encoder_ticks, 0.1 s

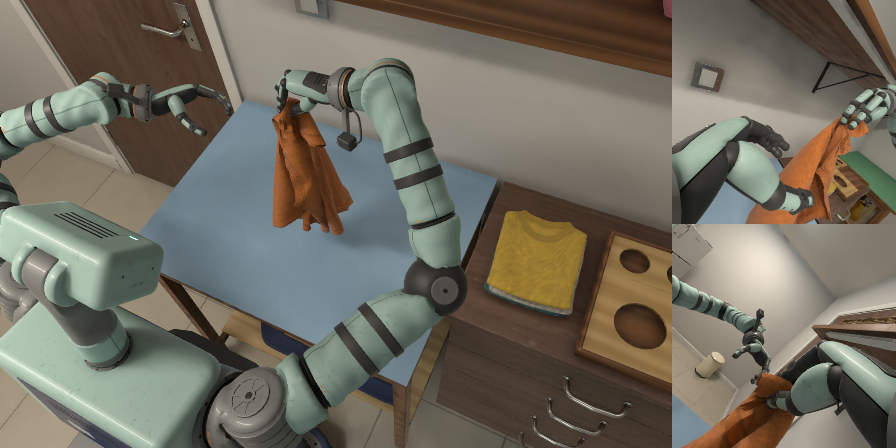R joints 95 55 -37 80 157 -80 -11, 498 -53 492, 0 58 -82, 0 82 58, 0, tips 12 30 105, 18 42 105, 3 44 107. L joints 84 85 -49 118 129 -32 74, 469 91 436, -17 -93 -32, -98 18 -1, 52, tips 13 -7 105, 17 -72 106, 4 -72 105. Torso joints 220. Base. Camera -14 -481 1125, 45 32 -83, 46 -88 -10
3130,2672,1631,2959,3837,1134,1917,0,12,30,105,18,42,105,3,44,107,3003,3014,1486,3391,3512,1688,2893,52,13,-7,105,17,-72,106,4,-72,105,220,0,0,2048

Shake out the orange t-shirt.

3131,2660,1648,2952,3824,1120,1933,0,18,70,82,13,16,89,5,27,97,3005,3017,1490,3387,3544,1674,2842,40,13,-18,105,17,-67,106,4,-68,105,217,0,0,2048
